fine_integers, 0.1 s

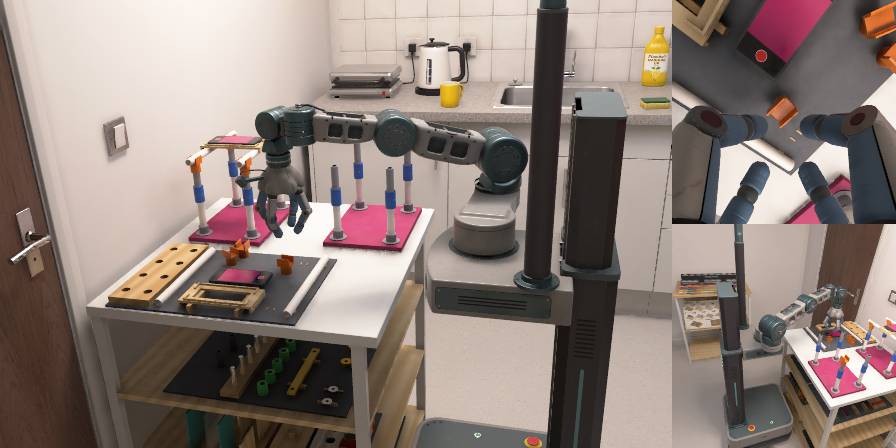R 544 -8 933, 0 0 -100, -11 -99 1, 48, tips 0 -33 158, 33 0 157, 0 34 157, -33 0 157. Base. Camera -64 1465 1578, 28 -88 -38, -96 -28 -6
54447,-826,93260,31317,-1785,-72,4788,0,-3331,15790,3340,0,15737,0,3357,15735,-3328,0,15746,0,0,0

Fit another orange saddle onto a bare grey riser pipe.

54794,-382,90487,31356,-1876,24,4792,0,-3325,15793,3317,0,15761,0,3303,15739,-3398,0,15775,4,-1,3
